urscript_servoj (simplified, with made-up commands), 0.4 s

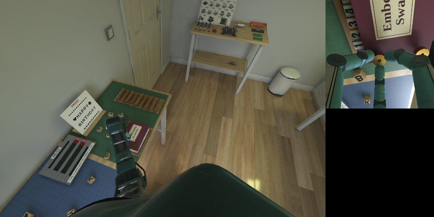R joints 28 24 72 6 -64 169, 501 -216 71, -12 4 -99, -94 31 13, 21, tips 0 -20 151, 15 9 151, -17 10 151. Torso joints 831. Base. Head -52 52. Camera 76 -58 870, 39 -49 -78, -78 -62 0
servoj([0.4879, 0.4154, 1.2554, 0.1017, -1.1094, 2.9552])
rq_move(218)
set_thumb([0.000, -0.020, 0.151])
set_index([0.015, 0.009, 0.151])
set_middle([-0.017, 0.010, 0.151])
set_torso([0.831])
set_base([0.000, 0.000, 0.0000])
set_head([-0.8995, 0.9023])

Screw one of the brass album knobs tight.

servoj([0.4872, 0.4161, 1.2539, 0.1020, -1.1092, 2.9531])
rq_move(211)
set_thumb([0.000, -0.022, 0.151])
set_index([0.017, 0.010, 0.151])
set_middle([-0.018, 0.011, 0.151])
set_base([0.000, 0.000, 0.0001])
